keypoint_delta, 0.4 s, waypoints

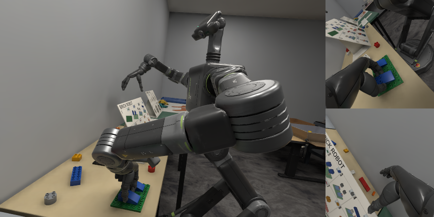R -187 70 1062, 0 100 0, -95 0 -31, 96, tips 15 -12 123, 21 106 124, 4 106 125, -13 107 122, -28 104 102. L -75 359 470, 0 100 1, -15 1 -99, 25, tips 15 -24 124, 24 -63 125, 7 -64 124, -10 -43 56, -22 -42 51. Base. Camera 390, 2 16 99, 100 -10 0

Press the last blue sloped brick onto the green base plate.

R500500501501500499501500499t500500500i500500500m500500500r500500500l500500500 L501519502503499512498500483t504462485i497520492m498517493r500501500l501501501 B500500500
